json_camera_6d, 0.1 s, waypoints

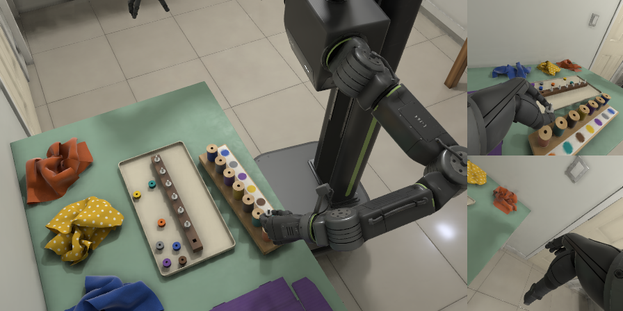R -248 -429 1360, 0 61 79, -96 23 -17, 81, tips 13 -10 103, 18 89 104, 3 90 105, -11 90 102, -24 88 86. L 82 137 1052, -25 -13 96, 94 -26 21, 4, tips 13 -27 104, 13 -50 105, 6 -38 53, -9 -35 47, -18 -35 43. Base. Camera 1065, 0 -61 -79
{"right": {"position": [-0.248, -0.429, 1.360], "rotation": [0.288, 0.759, -0.584, -0.958, 0.229, -0.175], "gripper": 0.081, "thumb": [0.013, -0.010, 0.103], "index": [0.018, 0.089, 0.104], "middle": [0.003, 0.090, 0.105], "ring": [-0.011, 0.090, 0.102], "little": [-0.024, 0.088, 0.086]}, "left": {"position": [0.082, 0.137, 1.052], "rotation": [-0.226, -0.955, -0.191, 0.942, -0.264, 0.207], "gripper": 0.004, "thumb": [0.013, -0.027, 0.104], "index": [0.013, -0.050, 0.105], "middle": [0.006, -0.038, 0.053], "ring": [-0.009, -0.035, 0.047], "little": [-0.018, -0.035, 0.043]}, "base": [0.000, 0.000, 0.000]}

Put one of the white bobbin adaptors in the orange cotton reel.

{"right": {"position": [-0.248, -0.430, 1.360], "rotation": [0.288, 0.759, -0.584, -0.958, 0.228, -0.176], "gripper": 0.081, "thumb": [0.013, -0.010, 0.103], "index": [0.018, 0.089, 0.104], "middle": [0.003, 0.090, 0.105], "ring": [-0.011, 0.090, 0.102], "little": [-0.024, 0.088, 0.086]}, "left": {"position": [0.086, 0.147, 1.068], "rotation": [-0.208, -0.938, -0.278, 0.939, -0.272, 0.212], "gripper": 0.000, "thumb": [0.014, -0.041, 0.100], "index": [0.015, -0.036, 0.100], "middle": [0.006, -0.038, 0.053], "ring": [-0.008, -0.035, 0.047], "little": [-0.018, -0.035, 0.043]}, "base": [0.000, 0.000, 0.000]}
